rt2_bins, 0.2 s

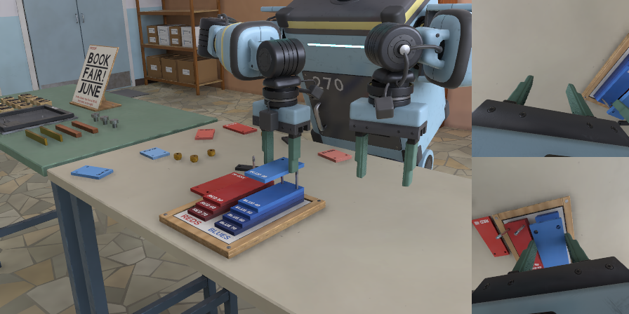R 510 89 105, 0 -1 -100, 7 100 -1, 55. L 519 312 136, 1 0 -100, 13 -99 0, 66. Base. Camera 1211 630 434, -68 -65 -33, -68 74 -5

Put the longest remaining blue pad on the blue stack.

0 128 128 125 128 128 128 162 128 128 128 128 128 128 102 128 128 128
